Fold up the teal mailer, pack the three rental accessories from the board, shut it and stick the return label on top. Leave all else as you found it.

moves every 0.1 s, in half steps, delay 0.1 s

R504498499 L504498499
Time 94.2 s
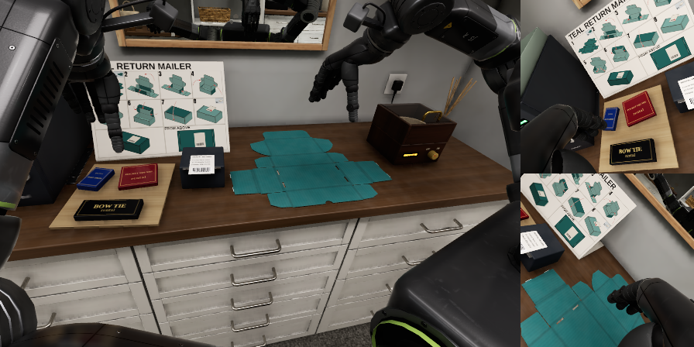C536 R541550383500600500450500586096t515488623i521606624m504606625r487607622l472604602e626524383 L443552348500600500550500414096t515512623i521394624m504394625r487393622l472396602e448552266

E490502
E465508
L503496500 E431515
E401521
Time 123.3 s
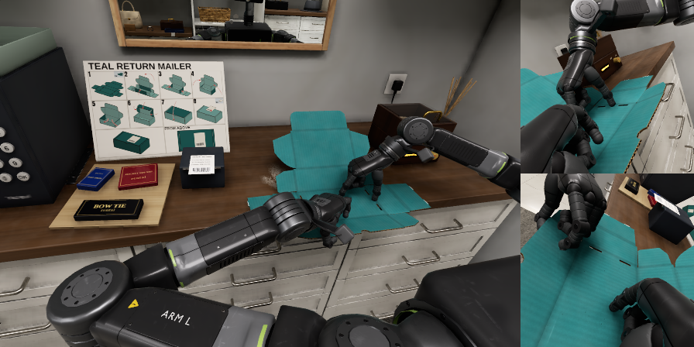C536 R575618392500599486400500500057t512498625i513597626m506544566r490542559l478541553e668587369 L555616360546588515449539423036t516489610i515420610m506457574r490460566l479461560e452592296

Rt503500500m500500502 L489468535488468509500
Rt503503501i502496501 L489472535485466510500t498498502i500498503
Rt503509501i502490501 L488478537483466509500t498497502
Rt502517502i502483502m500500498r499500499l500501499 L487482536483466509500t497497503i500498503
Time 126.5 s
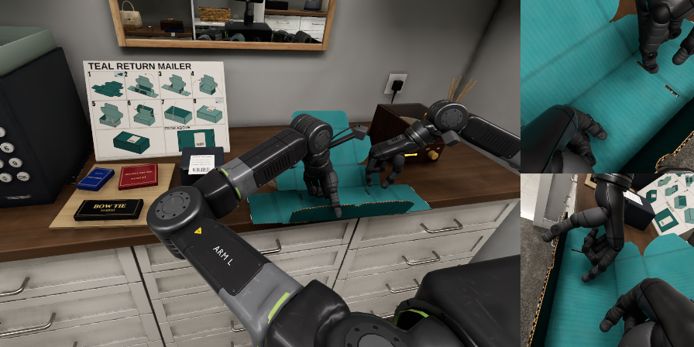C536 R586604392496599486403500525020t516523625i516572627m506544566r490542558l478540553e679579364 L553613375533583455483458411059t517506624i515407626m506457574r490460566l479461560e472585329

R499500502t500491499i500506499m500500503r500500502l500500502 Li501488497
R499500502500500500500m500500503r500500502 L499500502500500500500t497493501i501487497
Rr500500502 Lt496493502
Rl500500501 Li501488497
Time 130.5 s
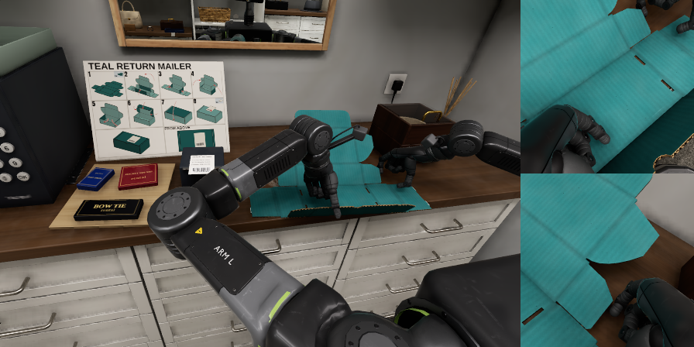C536 R606614411479597489458501591040t515509616i515585618m506543574r490541566l479539560e694580353 L554613375533582454482457411052t515503624i517415627m506457573r491460565l479461559e472585329

R486438439497464494500t500498503
R475458454497460494500t501497505i500502505
R467474465495458493500t500498503i500501502
R462486474497460494500t500497504i500503504 L499524490
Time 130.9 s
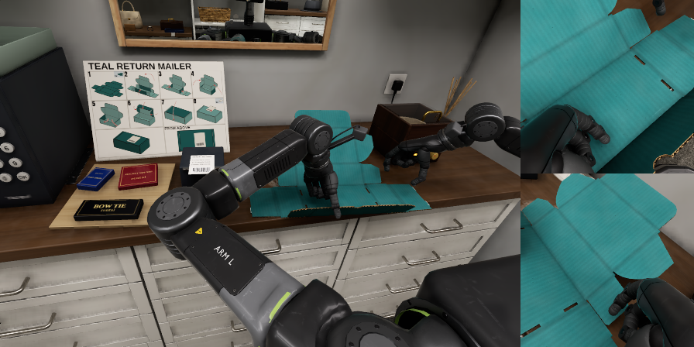C536 R604604400485598484440504580045t515506620i515588622m506543574r490541566l479539560e693577354 L554613375533582454482457411052t515503624i517414627m506457573r491460565l479461559e472585329

R460492477497460494500t499499502i500501502e465492529
R461496480498460495500t502496502i501503502
R458498481498460495500t501498500i501501500
R456506484497460494500t500496500i500504500
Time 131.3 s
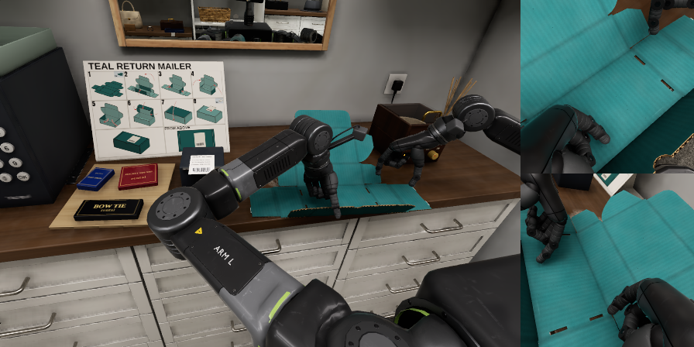C536 R597602396494598479421508560049t515503624i515591625m506543574r490541566l479539560e687576359 L554613375533582454482457411052t515503624i517414627m506457573r491460565l479461559e472585329

R453514485498460492500t499499500i500501500
R451524489498460492500t499496500i500504500
R449532489498460492500t500498500i500501500
R447538493496462491500t500496500i500504500
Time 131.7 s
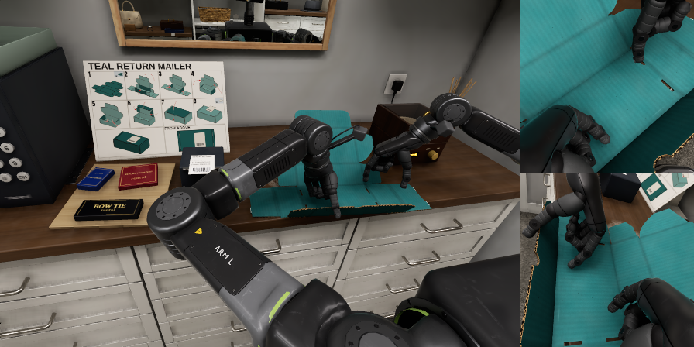C536 R589605393505597478408513536054t515499624i515594625m506543574r490541566l479539560e677577366 L554613375533582454482457411052t515503624i517414627m506457573r491460565l479461559e472585329

R448540494496462491500t500497500
R464532495498474495500
R483526497
R497522498 Li498490498
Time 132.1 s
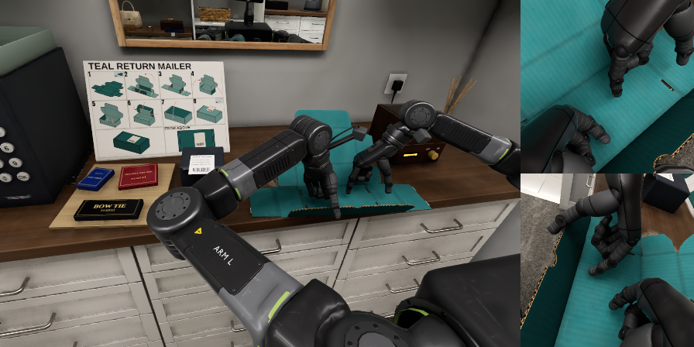C536 R580612392516596478403519513060t515495624i515599625m506543574r490541566l479539560e664580371 L554613375533582454482457411052t515503624i517415627m506457573r491460565l479461559e472585329

R499522497e503504499
R497520498
R498520499
R498522499
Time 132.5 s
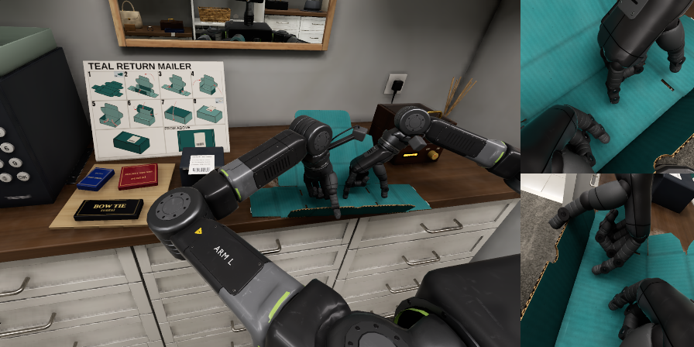C536 R579616391515596479402518512060t515495624i515597626m506543574r490541566l479539560e664581371 L554613375533582454482457411053t515503624i517414626m506457573r491460565l479461559e472585329

hold
Ri500504499
hold
Ri500505499
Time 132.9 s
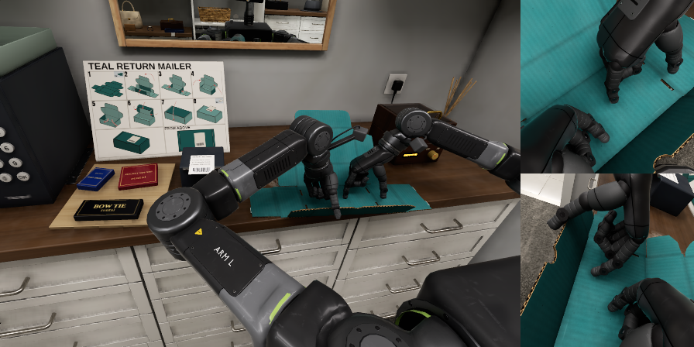C536 R578616391513597480402516513059t515495624i515595626m506543574r490541566l479539560e665582371 L554613374533582454483457411053t515503624i517413626m506457573r491460565l479461559e472585329

Ri500506499 L499520493496504503500
Ri499507499 L502512497504508500500
L504506497512510500500
Ri499508498 L503498502517512498500
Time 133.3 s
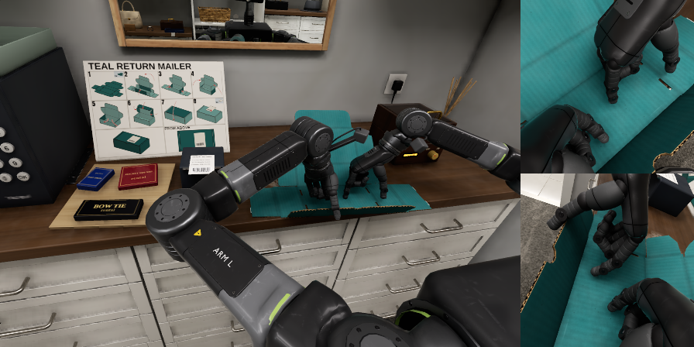C536 R579616391513597480402515512059t515495624i515595627m506543574r490541566l479539560e665582371 L554613374532584456480461410053t515503624i515413626m506457573r491460565l479461559e472586329

L501494507517510498500t500499500
Ri500509497 L495492518507508499500
Ri499509496 L489494524497504501500t500500501i500497500m500500501r500500501l500500501
Ri500508496 L487496527493502501500
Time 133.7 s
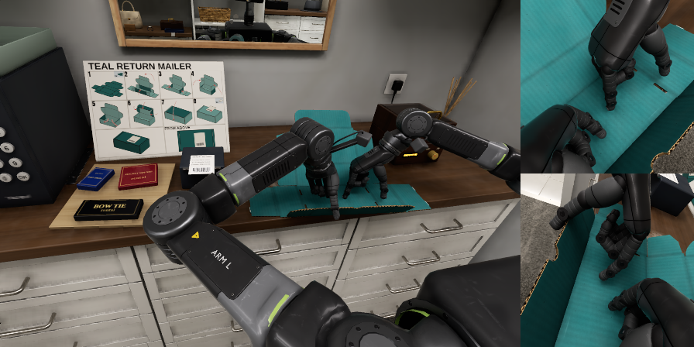C536 R579616392513597479402516512060t515495624i515597626m506543574r490541566l479539560e665582371 L554613376530587461474468409059t516505624i515405625m506457573r491460565l479461559e471586328

Ri500508496 L489502524490502501500t498498501
Ri500509495 L493512512487502502500t497495501
L495520504485502503500t495493501
Ri500509494 L497526501482502504500t494491501
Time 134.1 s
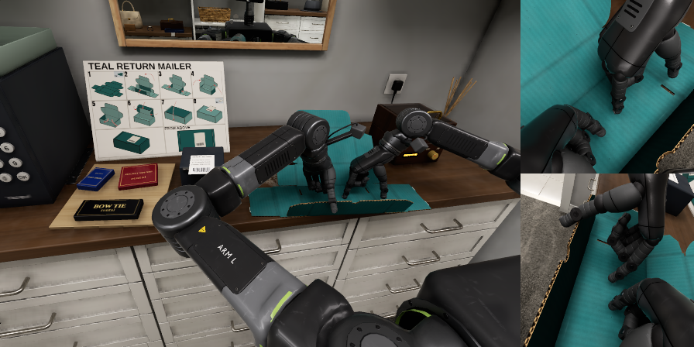C536 R579616392513597480402516512061t515495624i515599625m506543574r490541566l479539560e665582371 L553613379528585455474462412066t519510624i515402625m506457574r491460566l479461560e474585330

R498518499 L497528498485502503500t494490501
Ri500507498 L497530496487502502500t493490501
Ri500506500 L497530494t493491501
Ri500506501
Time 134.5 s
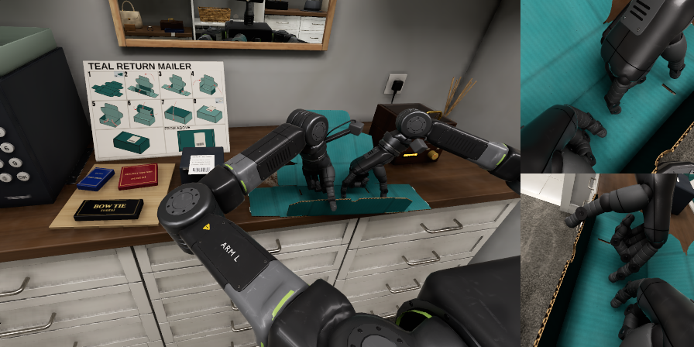C536 R579616391513597479402516513062t515495624i515600622m506543574r490541566l479539560e665582371 L553612380528583451474458413061t518506624i516404626m506457574r491460566l479461560e476585332

Ri500505501 Lt492491501i498498499
hold
Ri500505500 Lt495493501i499501500
L496530503t498491501i500505501
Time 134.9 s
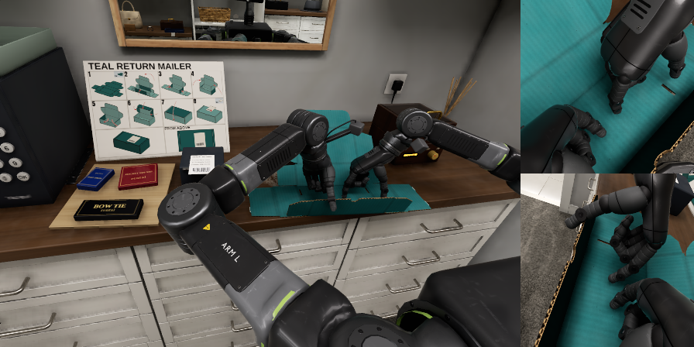C536 R579616391513597480402516513061t515495624i515600624m506543574r490541566l479539560e665582371 L553612380528583451474458413061t517506624i515403625m506457574r491460566l479461560e476585332

R500514500t500501500i500504499 L497528510t499481502i500516502m500500497r500500498l500499498
R508484502498506492500i500504499 L497528510t499471501i501524501r500500497l501500497
R517448503498512495500t500502500i501501499 Lt498473501i500520500m500500497l501500497
R527430506503522499500t500503500i501495501 Lt496476501i500508499m500500497r500500497l501500497
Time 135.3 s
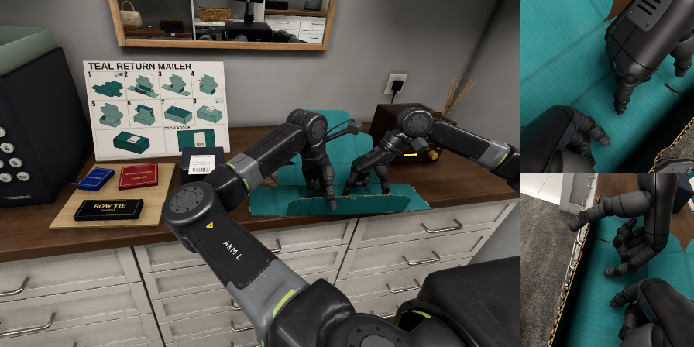C536 R580615391514597479403517515062t515496624i515603624m506543574r490541566l479539560e666582371 L552614381527581449474455415041t519496625i517424627m506456572r491460564l479461557e477585333

R537438503504530505500t500509501i500488502m500500498r500500499l500500498 Lt497491499i499497499m500500497r500500497
R543458501505536507500t500502500i500497500m499500500r500499500l501500500 Lt498500500i499491500m500500497l500500498
R545466502507538508500t500503500i500497500m499500500 Lt498504500i499489500m500500497r499500497l500500498
R541474505507538508500t500511500i500490501m500500499r500500499l500500499 Lt499506500i499488500m500500497
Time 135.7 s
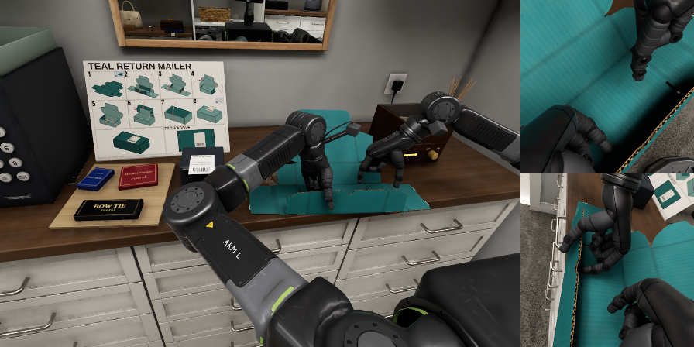C536 R587604393506598480407513535052t515502625i515594626m506543574r490540566l479539559e674577368 L552615382527581448473455415028t517485625i516427625m506456568r491460561l479461555e477586333

R540478506507536508500t500501500i500497500m501500500r499500500l500500501e555488467 Lt499506500i499487501m500499498r499499499l500499499
R541482509504536509500t500503500i500496500l499500500 Lt499504500i499487501m500500501r500498500l500499500
R544488511502538508500t500496499i500504499m500500501r500500501l500500501 Lt498503500i499486501m500500503r500498501l500500502
R545496514501538507500t500500499i500501500 Lt499502500m500500504r500499502
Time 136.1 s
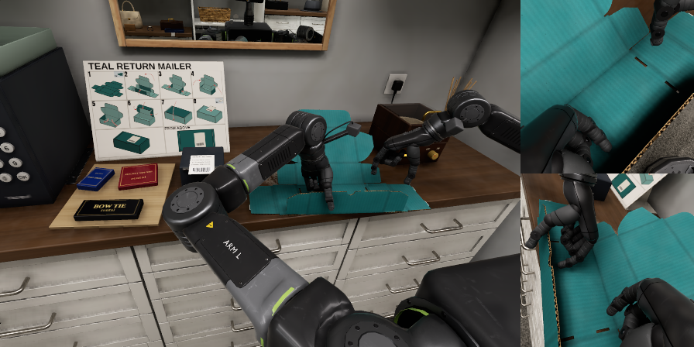C536 R594599394495598483418506557045t515506625i515589626m506543574r490540566l478539559e684575361 L552615381527581448473455415037t517493625i516426625m506456566r490459559l479460554e477586333

R546502517501538507500t500507499i500493500m500500499r500501499l501500499 Li499485500m500500503r500500503l500501503
R545506518501538507500t500501497i500497495m500500501r500501500l501500500 Lt499501500m500500503r500501503
R545508518498538508500t500505500i500496500m500500499l500500499 Ll501500502
R544512520498538508500t500495499i500504498m500500501r500500501l500500501 Lm500500502r500500502
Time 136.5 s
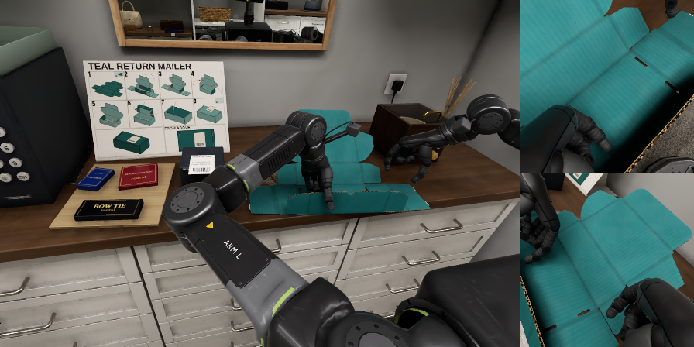C536 R603600398486598486436502576040t515509623i515585623m506543574r490541565l479539559e693575355 L552615381527581448473455415040t516496625i516426625m506456571r490459563l478461557e477586333

R541518525499538506500t500500495i500499494
R528538536500536504500t500504498i500497500m500501500r500499500l501500500 Lr500500501l500500501
R512556548501534503500t500511501i501489500m500500497r500500497l500500497 Lm500500501
R497574558499532502500t500499497i500499495m499500500r500499500l500500499 Lt499500500i499485501
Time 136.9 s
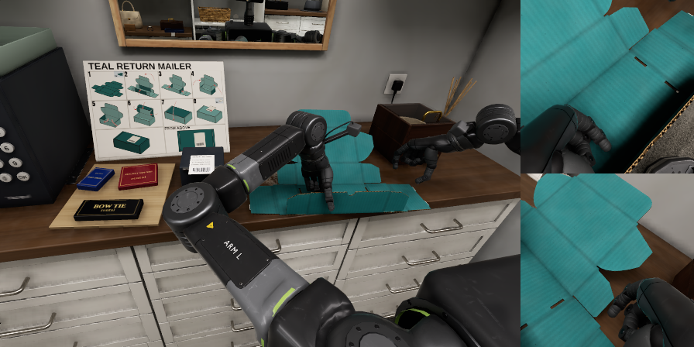C536 R610605404479597489457500590038t515511620i515584622m506544574r490540566l479539559e698577349 L553615381527581448473455415040t516496625i516426625m506456572r490459564l479461558e477586333

R487580559500528500500t500500497i500501499m500500501r500500501l500500501e476522523 Lr500500501
R488558541500518500500t500507497i500495500m500500499r500500499l501500500
R494526519t500497498i500503497m500500501r500501500l500500501
R498502503t500499500i500500499m500500501 Li499484500
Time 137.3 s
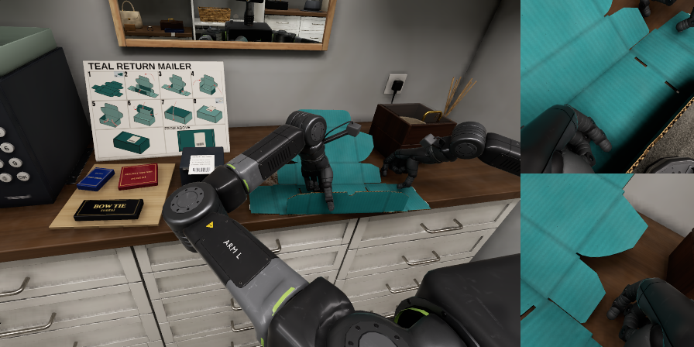C536 R608618413477597492471501596029t515516619i515578621m506544573r490540565l479539559e694581353 L552615381527581448473455415041t516497625i516426625m506456573r490459565l479461558e477586333

Rt501506499i501494499m500500498r500500499l500500499
Rt500497498i500503498m501500500r500500501l500500501
R483498497500502500500t500499499i500500499r500500501l501500500 L499512497
R447498496501504498500t500504499i500496498m500500498r500500498l500501498 L499514497
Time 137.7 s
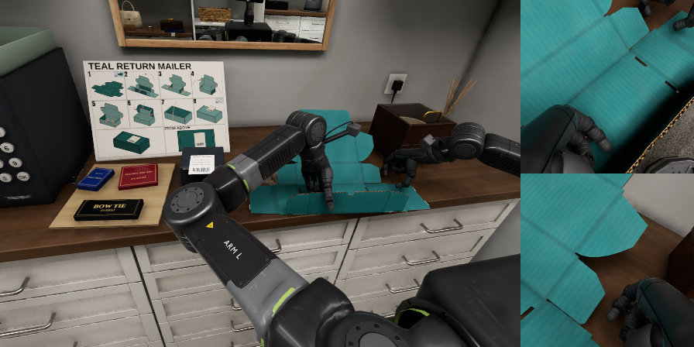C536 R608618414477597493472500596031t516515617i516579618m506544573r490540565l479539559e694581353 L552615381527581448473455415041t516497625i516426625m506456573r490459565l479461558e477586333

R431492488502504501500t500512498i501488497l501500497 L499516497
R452480480500504504500t501509498i501492498m500500497r500500497l501500497
R481468473499506511500t500503499i500498499m500500497r500500497l501501498
R491464467498504512500t498487499i499515500m500500503r500500502l500500502
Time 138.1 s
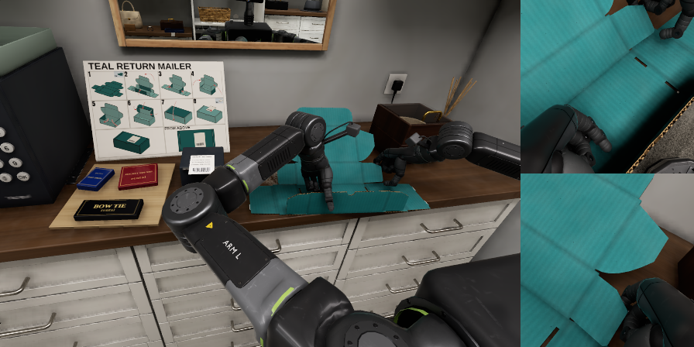C536 R599616411475597493475500597019t516523615i516571615m507544570r490540563l479539556e688582358 L552615382527581449473455415041t517498624i516427625m506456573r490459565l479461558e477586333

R485464469498506512500i498517500m500500503r500501503l500500502
R479468472498506512500i499516499m500500505
R470472476498506512500t499496500i500508499r500500502l500500502
R462478478498506512500m500500501
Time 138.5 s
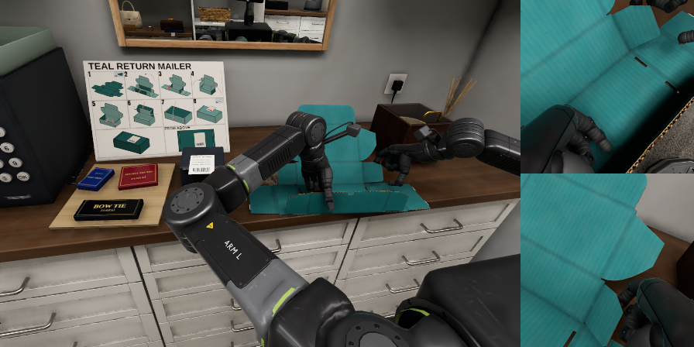C536 R595610406466594493479499598040t514511615i514589615m506543574r490541565l479540558e690581357 L553615382527582449473455415041t517498624i516427625m506456573r490459565l479461558e477586333

R456484484499508511500t501499500i501500500e479496518
R454492488497510510500i501498501
R468486487503504506500t501497505i502499507
R498468478512488502500t500496507i502499508
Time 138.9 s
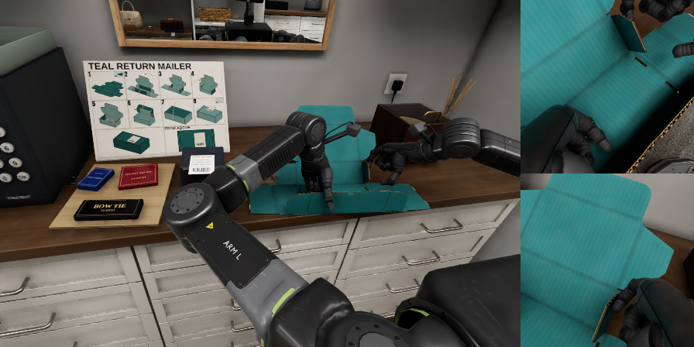C536 R587607403459591494485500599042t515510615i514590616m506543574r490540566l479539560e686581360 L553615382527582449473455415041t517498624i516427625m506456573r490459565l479461558e477586333

R527452469521476500500t500497505i502501508
R539450463523472499500t500496505i501500506
R538460453527472501500t500498503i501503504
R533474445531476506500t500498502i499500501
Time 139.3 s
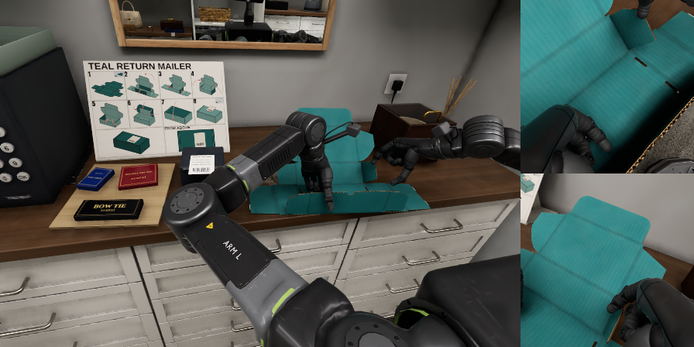C536 R592599397459591501471486595049t515504623i516592626m506543574r490540566l479539560e692579355 L553615382527582449473455415042t517498624i516427625m506456573r490459565l479461558e477586333

R529498445529480510500t502498501i499499499
R523530455525486509500t500498500
R514562471515490506500t500499500
R505584487507494504500 L499516497
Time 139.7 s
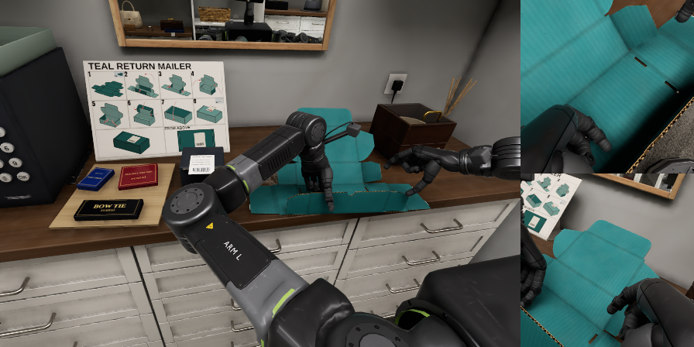C536 R597600388454588512461467586050t515502624i515592626m506543574r490540566l479539560e703580343 L553615381527582449474455415042t517498624i516426625m506456573r490459565l479461558e477586333

R499574506501498503500
R495542529498502503500e494510506
R491508545498504503500
R488494550498506503500
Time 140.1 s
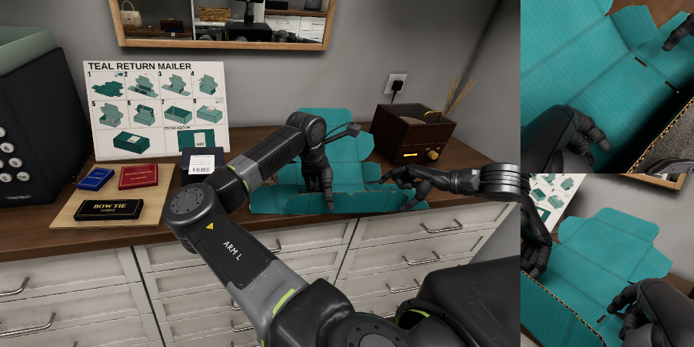C536 R597612390452587513461465585051t515502624i515592626m506543574r490540566l479539560e705585339 L553615381527582449474455415042t517498624i516426625m506456573r490459565l479461558e477586333

R479492546495506504500
R472490542492508502500
R463486537486508501500t500504501
R458484529475508495500
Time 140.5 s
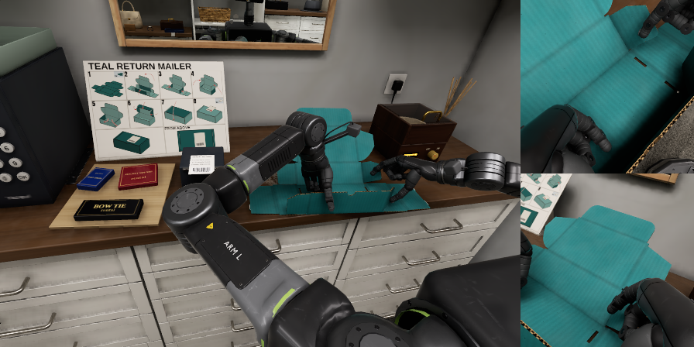C536 R593611398451586511465468588053t514499624i515592626m506543574r490540566l479539560e701586345 L553615382527582449474455415042t517498624i516426625m506456573r490459565l479461558e477586333

R454484520467508493500t501505501
R453486510465508492500
R454488497470506497500t504505501
R453492482477504501500t509505501
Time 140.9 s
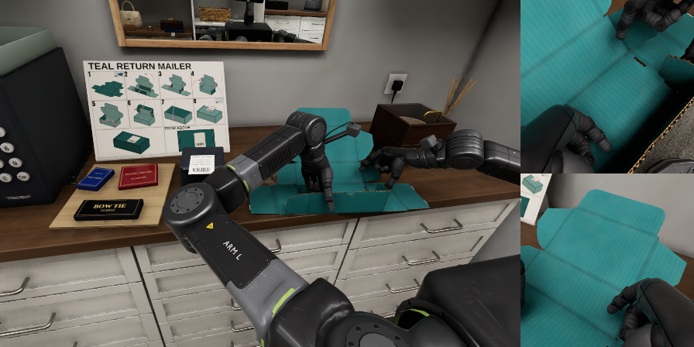C536 R585608401454589496469489594051t510501624i515592626m506543574r490540566l479539560e690584356 L553615382527582449474455414043t517499624i516426625m506456573r490459565l479461558e477586333

R458498472485502503500t507503500
R468500463489502503500
R486484464495498502500t501499500
R515452474502494501500t499503500i500496500m500500499r500500499l500500499e517472491
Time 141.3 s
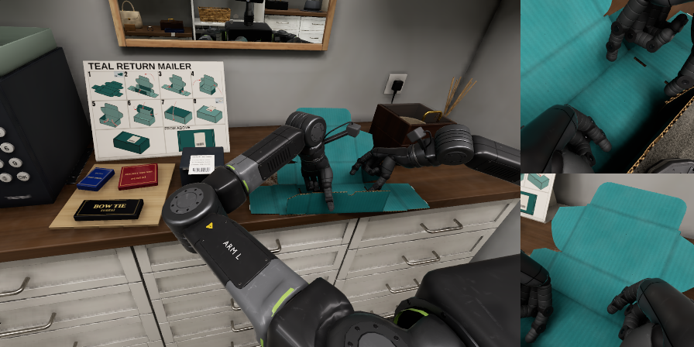C536 R577608396453587487470498595046t517506625i515592626m506543574r490540566l479539560e683584361 L552615382527582449474455414042t517499624i516426625m506456573r490459565l479461558e477586333

R542436482513488498500t499509500i500488501m500500497r500500497l500500498
R567450478523482497500t500518498i501478499l500500497
R578478471529478498500t501517497i501481499m500500497r500500497
R584496469531476499500t502519495i502481497m500500497r500500497l501501498
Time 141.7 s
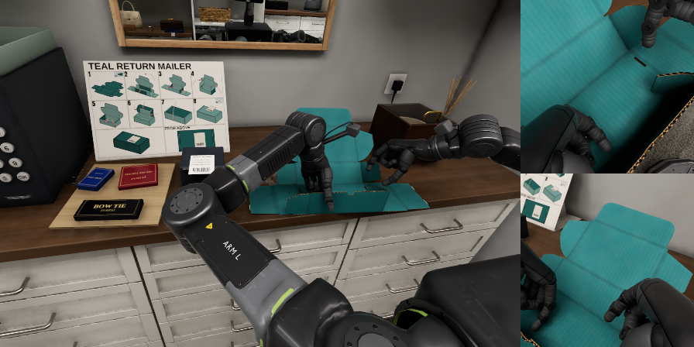C536 R586598391455589492462489592024t516520624i516575626m506544571r491540563l479540557e690579357 L552615382527582449473456414042t517499624i516426625m506456573r490459565l479461558e477586333

R585514472531474499500t499483497i499514493m500500503r500500503l500500503
R584536476529472502500t499481495i499518493
R580554481524470507500t498482495i498516493l500499503
R573564484520472509500t499496493i499502492
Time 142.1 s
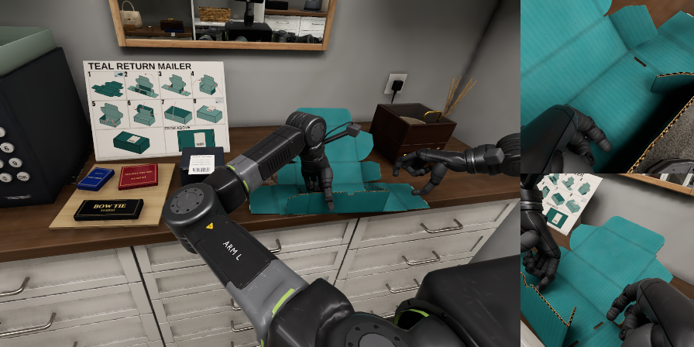C536 R603602386455589502447471580036t515512619i516582619m506543573r491540565l479539559e707579338 L552615382527582449474455414042t517499624i516426625m506456573r490459565l479461558e477586333

R566562489518476508500t500503491i500497492
R552574497515482506500t500504495i500498498
R536590506511486504500t500508497i501494499m500500499r499500499l500500499
R520578509t500501499i500499500m500500501r499500500l501500500
